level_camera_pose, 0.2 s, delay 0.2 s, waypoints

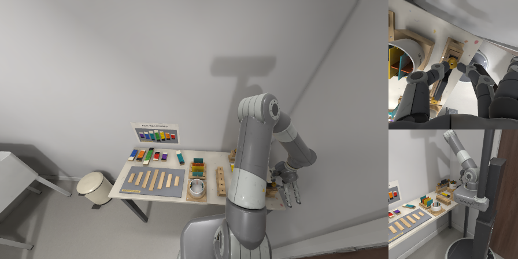R 502 773 368, 0 100 0, 28 0 -96, 16, tips 0 -21 176, 30 125 157, 0 19 178, -30 125 157. Base. Camera 923, 0 67 74, 100 0 0
R625693342500600500528500404016t500500500i500500500m500500500r500500500 B500500500

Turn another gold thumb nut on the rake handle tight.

R625695342500600500494500400016t500501500i500501499
